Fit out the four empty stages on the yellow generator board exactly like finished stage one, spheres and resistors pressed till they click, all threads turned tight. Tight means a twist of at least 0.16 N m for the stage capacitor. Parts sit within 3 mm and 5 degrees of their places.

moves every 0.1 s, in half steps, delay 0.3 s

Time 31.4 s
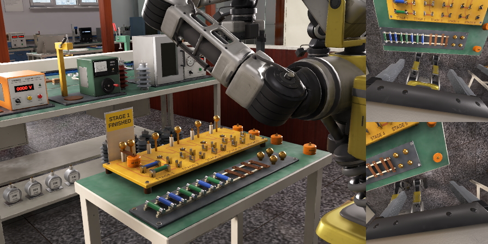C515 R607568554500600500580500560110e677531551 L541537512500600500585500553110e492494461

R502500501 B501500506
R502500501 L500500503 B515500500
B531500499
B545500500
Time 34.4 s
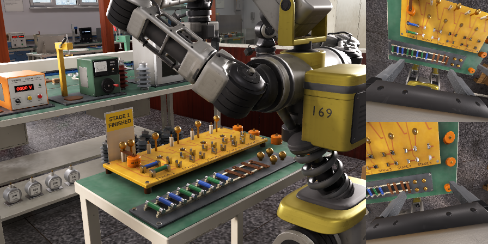C515 R571568579500600500569500572110e640531587 L513537527500600500575500566110e472494468

R456538441497502497460 L478574465495500496460
R442540420495502496472 L466584444495500496466e458542450
R433540410495502496500 L456584429495500496500e456546429
R430536404495502496500 L449580418495500496500e457552415
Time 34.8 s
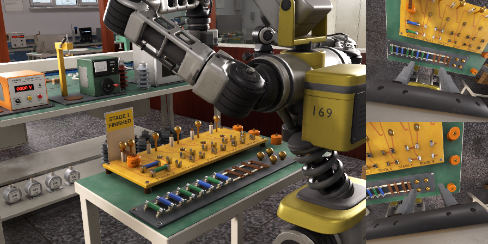C515 R568573575501600499570500572055e636532588 L512544525501600499575500566062e469498467

R428534403495502496500 L448578414495500496500e464558407
R430536404495504496500 L446576413495500496500e473560400
R430536404495504496500 L446574413495500496500e485562396
R430536404496502499500 L447574414495500496500e496562395
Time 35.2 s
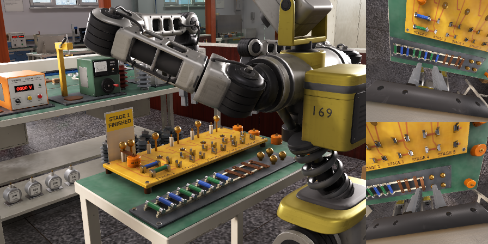C515 R554581556504600496571500571027e615533593 L503562511504600496575500566028e460508453

R430540404496502499500 L449576416494500498500
R430544407494502498500 L452582421494500498500
R433550410495502496500 L454588428495500496500
R439554420495502496500 L462588440495500496500
